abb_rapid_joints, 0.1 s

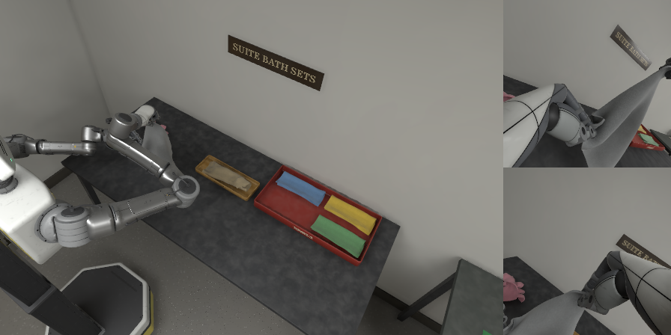R joints 66 37 -49 128 24 -99 73, 634 -30 421, 40 10 -91, 90 13 41, 0, tips 17 39 135, 18 56 136, 7 48 68, -11 47 60. L joints 26 50 -47 118 18 -20 110, 615 75 238, 8 -94 -34, -100 -6 -8, 0, tips 17 -41 135, 18 -56 136, 7 -48 68, -11 -46 60. Torso joints 781. Base. Camera -66 -941 1433, 56 31 -77, 54 -84 6
T_ROB_R: MoveAbsJ [66.3,36.5,-49.3,128.3,24.1,-99.2,72.9], vmax, fine, tool0;
T_ROB_R: g_MoveTo 0.0;
T_ROB_R: Set_thumb [16.6,39.4,135.4];
T_ROB_R: Set_index [17.8,56.3,135.9];
T_ROB_R: Set_middle [7.1,48.4,67.8];
T_ROB_R: Set_ring [-10.7,47.0,60.2];
T_ROB_L: MoveAbsJ [26.5,50.0,-47.1,117.6,17.6,-19.6,110.0], vmax, fine, tool0;
T_ROB_L: g_MoveTo 0.0;
T_ROB_L: Set_thumb [16.9,-41.3,135.0];
T_ROB_L: Set_index [17.9,-55.7,135.7];
T_ROB_L: Set_middle [7.0,-48.4,67.9];
T_ROB_L: Set_ring [-10.8,-46.2,60.2];
Set_torso [781.3];
Set_base [0.0,0.0,0.0];

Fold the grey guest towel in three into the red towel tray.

T_ROB_R: MoveAbsJ [67.0,35.6,-50.0,127.7,23.3,-100.0,73.4], vmax, fine, tool0;
T_ROB_R: Set_thumb [19.6,66.4,125.4];
T_ROB_R: Set_index [21.8,31.7,125.3];
T_ROB_R: Set_middle [7.1,47.7,68.4];
T_ROB_R: Set_ring [-10.7,46.3,60.6];
T_ROB_L: MoveAbsJ [24.8,47.0,-46.4,116.0,18.3,-17.4,110.7], vmax, fine, tool0;
T_ROB_L: Set_thumb [20.0,-65.6,125.1];
T_ROB_L: Set_index [22.6,-32.1,125.1];
T_ROB_L: Set_middle [6.9,-48.2,68.5];
T_ROB_L: Set_ring [-10.8,-45.9,60.4];
Set_base [0.0,0.1,0.0];
